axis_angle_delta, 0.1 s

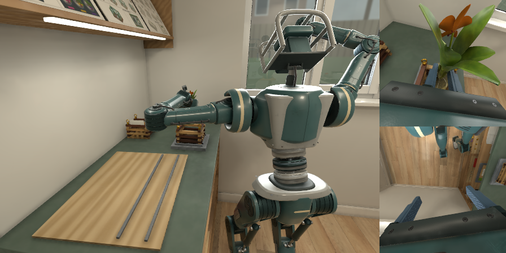R 302 -183 457, 0 0 -100, 0 100 0, 110. L 450 357 224, 81 -25 -53, -30 -95 0, 24. Base. Camera -764 485 550, 94 -9 -34, -10 -99 -2

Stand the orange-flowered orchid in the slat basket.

left position: 0.1 0.0 -4.7; rotation: -0.99 0.11 0.00 0.5; gripper: 2.1
base: 0.0 0.0 0.0
